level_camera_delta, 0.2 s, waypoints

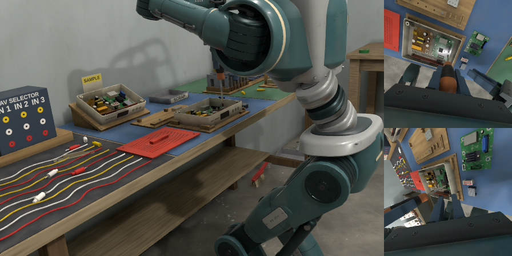R 136 259 1363, -41 74 -53, 46 67 58, 19. L 78 203 1297, 1 100 -1, 53 0 85, 29. Base. Camera 376, -3 31 95, 100 8 0

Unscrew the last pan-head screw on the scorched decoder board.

R500500500500500500500 L500502498499441499471 B500500500
